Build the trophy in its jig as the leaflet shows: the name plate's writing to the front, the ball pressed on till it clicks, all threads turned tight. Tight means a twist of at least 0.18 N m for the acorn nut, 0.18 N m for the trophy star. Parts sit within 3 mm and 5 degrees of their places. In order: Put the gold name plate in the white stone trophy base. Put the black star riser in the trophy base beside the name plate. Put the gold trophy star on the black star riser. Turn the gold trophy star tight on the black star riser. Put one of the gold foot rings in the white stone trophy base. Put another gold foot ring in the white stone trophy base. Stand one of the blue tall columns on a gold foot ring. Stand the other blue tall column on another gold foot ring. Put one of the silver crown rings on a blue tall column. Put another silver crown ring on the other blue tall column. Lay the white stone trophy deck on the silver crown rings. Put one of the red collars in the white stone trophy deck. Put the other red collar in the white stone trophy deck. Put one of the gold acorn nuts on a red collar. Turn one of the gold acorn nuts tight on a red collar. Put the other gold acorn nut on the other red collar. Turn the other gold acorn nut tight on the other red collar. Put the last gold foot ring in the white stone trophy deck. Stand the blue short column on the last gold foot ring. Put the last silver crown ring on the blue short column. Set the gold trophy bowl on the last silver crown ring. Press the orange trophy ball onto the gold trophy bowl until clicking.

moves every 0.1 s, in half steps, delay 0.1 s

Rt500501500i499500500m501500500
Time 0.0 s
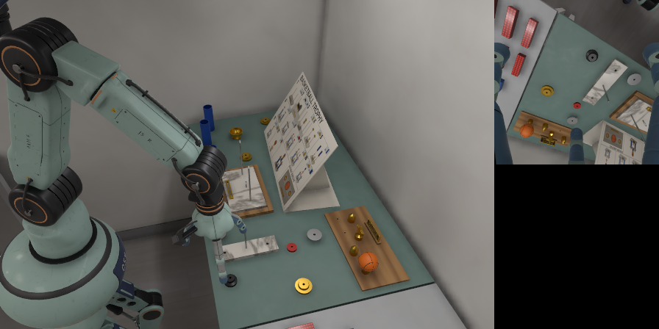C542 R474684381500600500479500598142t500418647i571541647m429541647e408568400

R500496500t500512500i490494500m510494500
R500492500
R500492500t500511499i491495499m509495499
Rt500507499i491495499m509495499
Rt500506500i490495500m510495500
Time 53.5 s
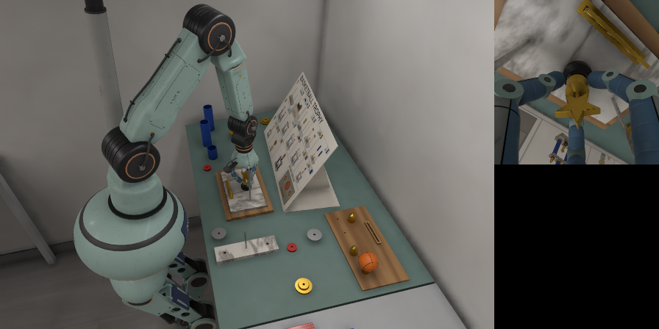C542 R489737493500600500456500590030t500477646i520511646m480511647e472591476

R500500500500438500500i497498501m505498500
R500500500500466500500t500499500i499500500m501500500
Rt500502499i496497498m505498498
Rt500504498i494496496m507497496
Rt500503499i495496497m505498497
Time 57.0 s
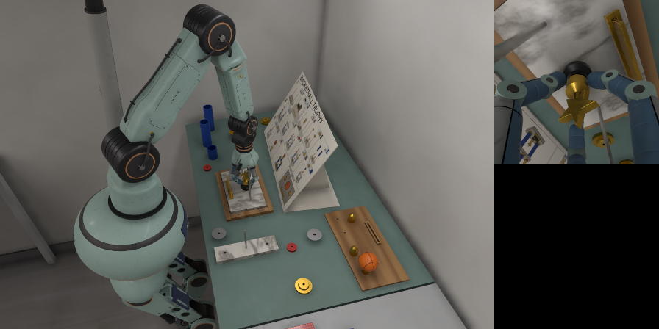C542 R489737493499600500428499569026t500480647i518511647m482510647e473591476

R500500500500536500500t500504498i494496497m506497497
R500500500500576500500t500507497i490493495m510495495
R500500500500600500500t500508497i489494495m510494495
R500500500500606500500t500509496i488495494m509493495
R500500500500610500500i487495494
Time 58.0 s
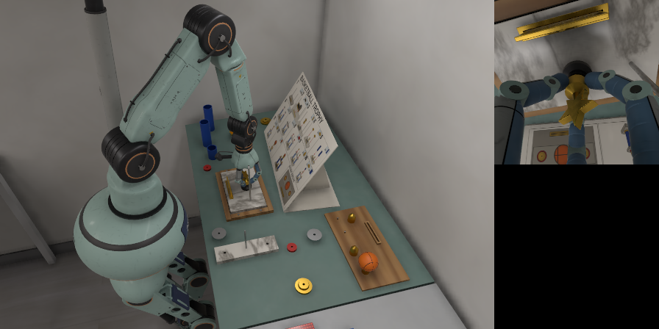C542 R489738493500600500561500580021t500482646i517509646m485509646e473591477

R501498502501604502500
R501498502501588502500
R501498502500560500500t500507497i491497496m507495496
R501498502500510500500t500502499i497499499m502498499
R501498502502462499500t500499500i501500500m499501500
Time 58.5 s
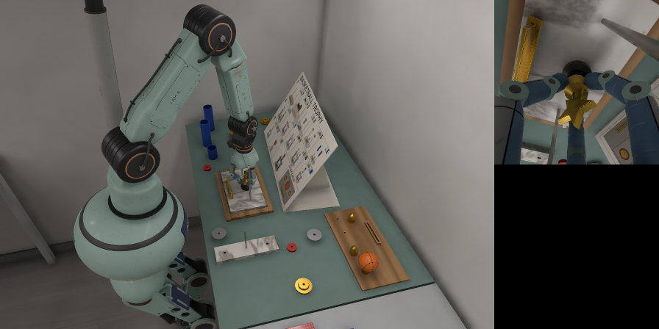C542 R488738493499600500600501506021t500481646i516509646m484508646e473591477

R501498502502424499500t500497500i503501500m498502500
R500500500500402500500i503501500
R500500500500394500500
R500500500500392500500t500499500m498501500
R500500500499390498500m498501500
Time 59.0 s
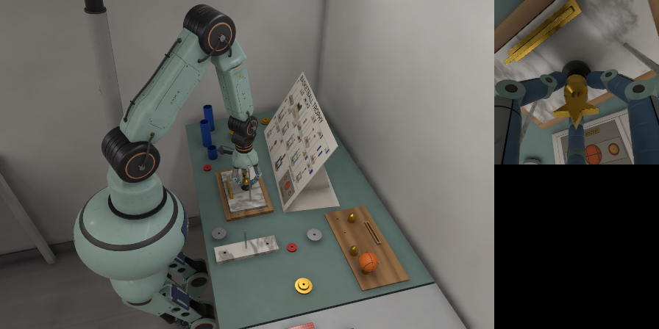C542 R489737493499600500572500569027t500478646i519510646m482510646e473591476

R500500500499390498500t500499500i501501500
R500500500500388500500m499501500
R500500500500390500500
R500500500500390500500
R500500500500396500500t500505500i496498500m504498500
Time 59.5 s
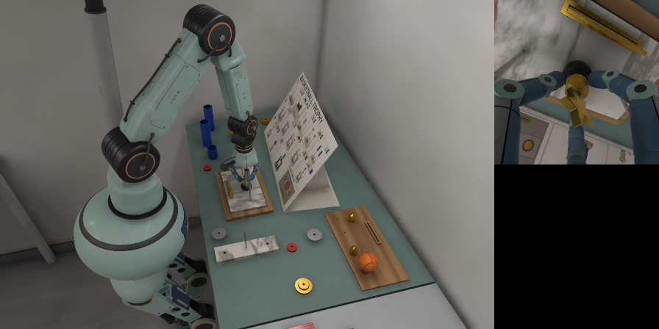C542 R489737493500600500475500597030t500477646i520511646m480511646e473591477

R500500500500414500500
R500500500500438500500
R500500500500466500500t500501499i499499499m501500499
Rt500504498i495496497m505497498
Rt500507497i491493495m509495496
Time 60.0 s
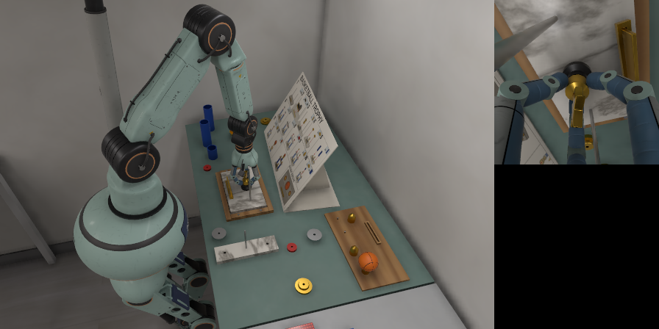C542 R488737493499600500419500559024t500481647i517511647m483510646e473591477

Rt500508497i490493495m510495496
R500500500500504500500i490493495
R500500500500524500500t500508497m509495496
R500500500500548500500
R500500500500576500500
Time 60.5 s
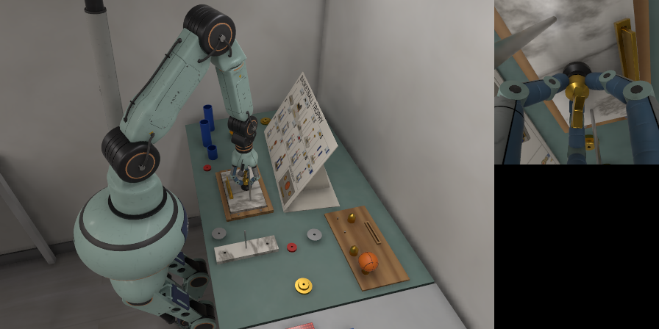C542 R489738493500600500424500564021t500482646i517509646m485509646e473591477

R500500500500598500500
R500500500500606500500t500508496i489494495m509494495
R500500500500612500500t500509496i488494495
R500500500500610500500
R500500500500608500500
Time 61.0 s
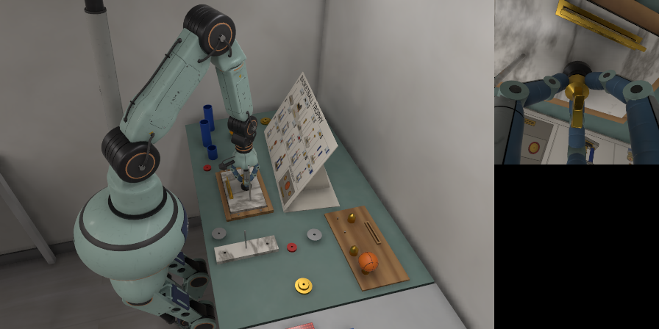C542 R489738493500600500503500600021t500482646i517509646m485509646e473591477

R500500500501608502500
R501500502501610502500
R501500502500612500500
R501498502500606500500
R501498502500584500500
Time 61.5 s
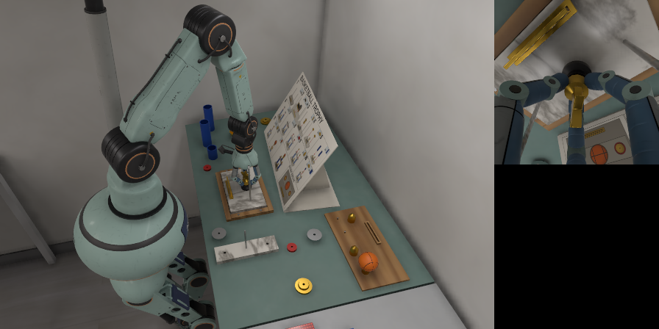C542 R488738493499600500588500547021t500482646i516509646m484508646e473591477

R501500502500556500500t500507497i492496496m507496496
R501500502500510500500t500502499i497498499m503499499
R501498502500464500500t500499500i501500500m499501500
R501500502500426500500t500497500i503501500m498502500
R500500500502400499500
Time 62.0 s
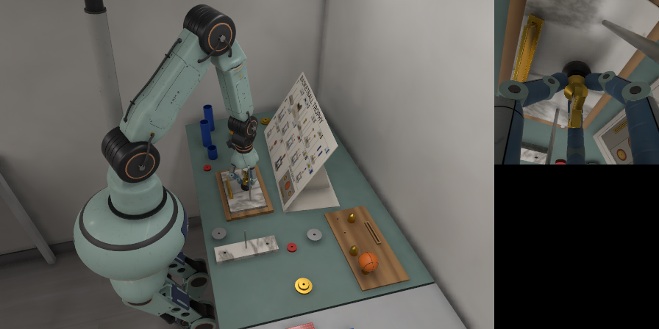C542 R488738493499600500598501518022t500480646i516510646m483508646e473591477

R500500500502390499500i503501500
R500500500500392500500
R500500500499392498500t500499500i501501500m499501500
R500500500499390498500
R500500500500390500500
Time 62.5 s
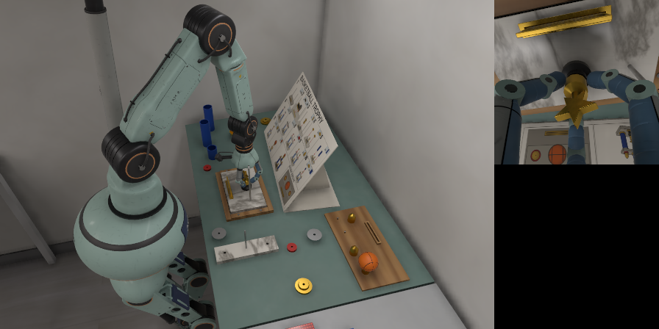C542 R489738493500600500537500593028t500478646i519511646m481510646e473591477

R500500500500388500500i501501500
R502500499500392500500m499501500
R500500500500394500500t500505500i497498501m503499501
R500500500500414500500
R500500500500442500500
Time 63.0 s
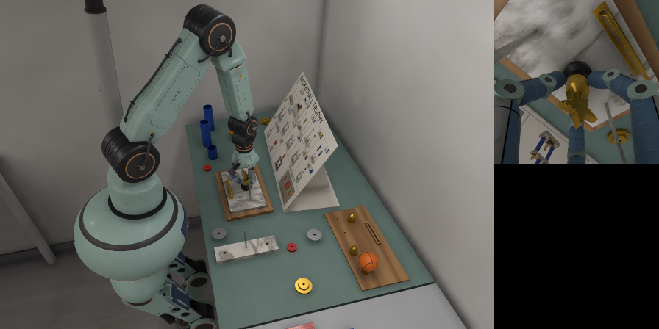C542 R489738493499600500439499579029t500478646i520512646m481511646e473591477

R500500500500490500500t500501499i498499499m501499499
R500500500500536500500t500504498i494496496m505497497
R500500500500574500500t500507497i491494495m508495496
R500500500500598500500t500508497i490494495m508495496
R500500500500610500500t500506497i491496496m506496497
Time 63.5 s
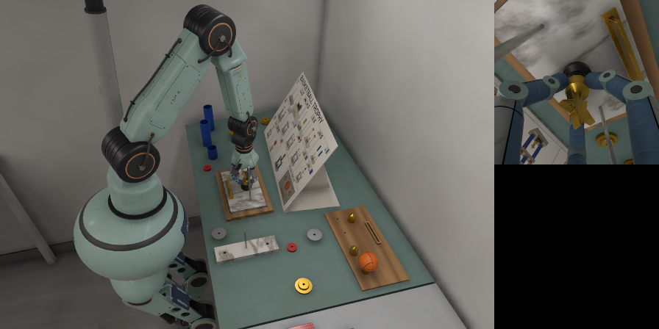C542 R489738493499600500443499582022t500481646i517509646m485510646e473591477

R500500500500612500500t500507497i490496496m506495497
R500500500500608500500t500508497i489495495m508494496
R500498500500610500500t500508496i488495494
R501498502500612500500
R501500502501610502500
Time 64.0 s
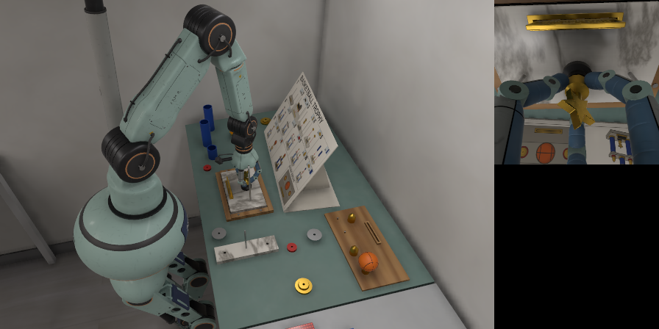C542 R489738493500600500543500590021t500482646i517509646m485509645e473591477

R501500502501610502500t500509496
R500498500500604500500
R501498502500588500500
R501498502500560500500t500507497i492497496m506496497
R501498502500510500500t500502499i497499499m502499499
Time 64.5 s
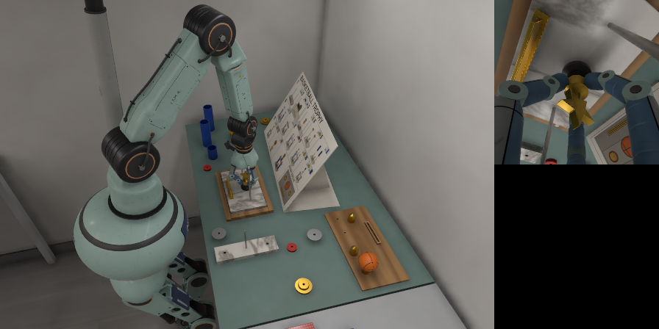C542 R488738493500600500599500515021t500481646i516508646m485509646e473591477

R501498502500464500500t500499500i501500500m499501500
R501500502500424500500t500497500i503501500m498502500
R500500500500400500500
R499500498500390500500
R500500500500390500500
